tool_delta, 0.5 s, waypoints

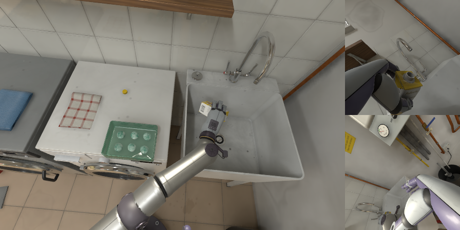R 113 435 -74, 21 13 97, 89 39 -24, 106, tips 16 -12 136, 28 115 137, 5 116 138, -18 116 134. L 248 642 362, 25 65 72, -26 76 -59, 50, tips 18 -18 137, 25 -84 138, 6 -84 138, -15 -82 134. Camera 1593, 6 88 47, 100 -6 0

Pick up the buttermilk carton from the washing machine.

R500500500 L495489497512474532486t501465491i498519497m500512497r500503499
